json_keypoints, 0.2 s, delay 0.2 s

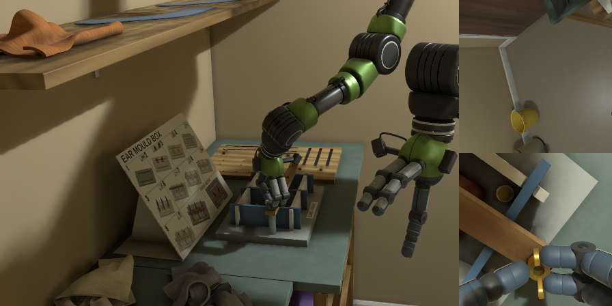R 608 -120 99, 0 0 -100, -9 100 0, 8, tips 0 -13 129, 12 11 130, -12 12 130. L 684 498 324, 66 30 -69, -63 -29 -72, 126, tips 0 75 145, 12 -74 147, -12 -74 147. Base. Camera 1128 1125 690, -30 -90 -31, -94 33 -5
{"right": {"points": [609.0, -120.5, 218.5, 609.7, -133.9, 98.5, 607.2, -106.4, 98.6], "thumb": [0.0, -13.0, 129.3], "index": [11.5, 11.4, 129.8], "middle": [-11.5, 12.1, 130.0]}, "left": {"points": [605.0, 461.7, 407.3, 637.8, 476.8, 271.5, 729.5, 519.4, 377.1], "thumb": [0.0, 75.2, 145.4], "index": [11.5, -74.1, 146.5], "middle": [-11.5, -74.1, 146.5]}, "base": [0.0, 0.0, 0.000]}

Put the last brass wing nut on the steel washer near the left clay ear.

{"right": {"points": [601.0, -112.4, 234.6, 607.6, -132.9, 115.1, 597.0, -96.8, 114.2], "thumb": [0.0, -19.0, 129.5], "index": [11.5, 16.7, 130.1], "middle": [-11.5, 17.6, 130.4]}, "left": {"points": [605.1, 461.6, 407.4, 637.9, 476.7, 271.6, 729.6, 519.3, 377.1]}, "base": [0.0, -0.1, 0.000]}
